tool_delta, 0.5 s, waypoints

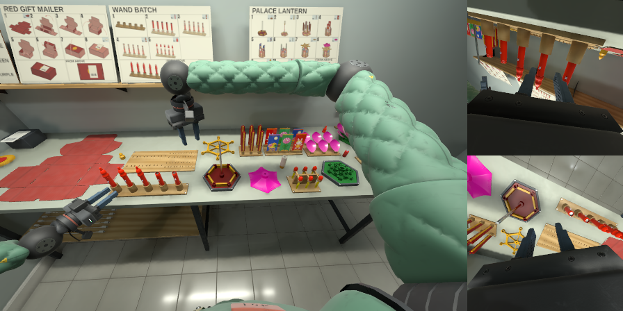R -156 337 469, 0 100 0, -79 0 -62, 40. L -492 528 367, 39 10 91, -92 0 40, 36. Base. Camera 610, 0 66 75, 100 0 0

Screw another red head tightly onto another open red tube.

R499500501 L501501501 B496382516
